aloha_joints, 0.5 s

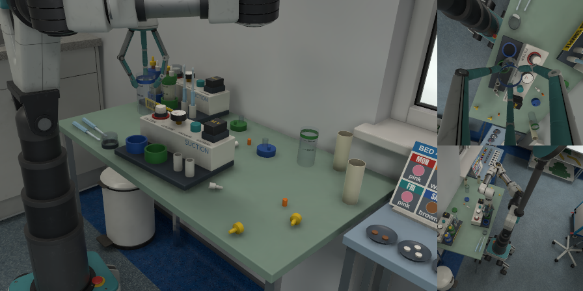R joints 95 39 -83 134 -82 95 -86, 280 -74 1033, 0 -1 -100, 100 3 0, 46, tips 0 -29 199, 25 15 199, -25 15 199. Torso joints 382. Base. Camera -241 -1096 1394, 55 72 -44, 80 -59 3
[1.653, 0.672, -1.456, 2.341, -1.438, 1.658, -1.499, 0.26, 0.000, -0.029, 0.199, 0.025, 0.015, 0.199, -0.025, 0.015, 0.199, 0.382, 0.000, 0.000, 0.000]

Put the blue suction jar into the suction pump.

[1.517, 0.564, -1.579, 2.366, -1.655, 1.584, -1.547, 0.18, 0.000, -0.013, 0.195, 0.004, 0.003, 0.193, -0.005, 0.002, 0.192, 0.381, 0.000, 0.000, 0.000]
